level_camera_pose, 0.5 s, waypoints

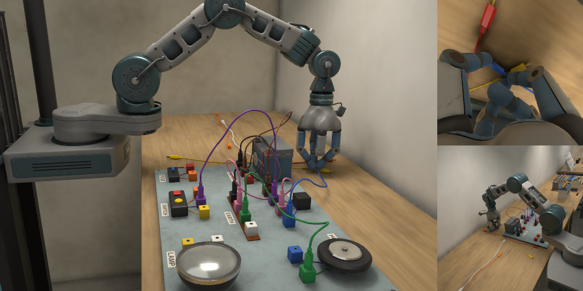R 264 373 957, -1 99 -10, -9 -10 -99, 9, tips 0 -51 158, 7 0 155, 0 -23 109, -10 0 157. Base. Camera 1247, 0 32 95, 100 -1 0
R566593489499599490491490401009t500500500i500500500m500500500r500500500 B500500500

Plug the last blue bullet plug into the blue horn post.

R566587489499599489491489401011t500498500i501500501r502500499
